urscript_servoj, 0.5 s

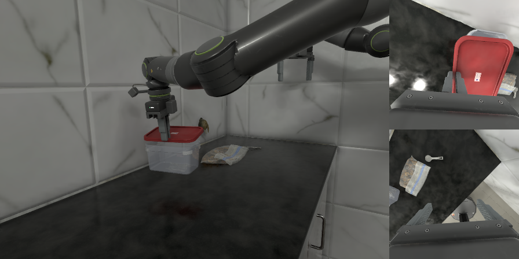R joints 80 -19 43 7 -117 37, 610 111 319, 0 0 -100, 0 -100 0, 110. L joints 23 60 61 62 -91 40, 503 624 142, 13 -9 -99, 84 -52 16, 7. Torso joints 821. Camera -243 670 290, 97 -18 -17, -19 -98 -3
servoj([1.3983, -0.3365, 0.7517, 0.1275, -2.0357, 0.6400]) # right
rq_move(0) # right
servoj([0.4011, 1.0394, 1.0657, 1.0794, -1.5824, 0.6910]) # left
rq_move(238) # left
set_torso([0.821])

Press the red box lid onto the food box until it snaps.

servoj([1.3967, -0.3382, 0.7570, 0.1264, -2.0394, 0.6411]) # right
servoj([0.5379, 0.9669, 0.8335, 0.9997, -1.5129, 0.5374]) # left
rq_move(245) # left
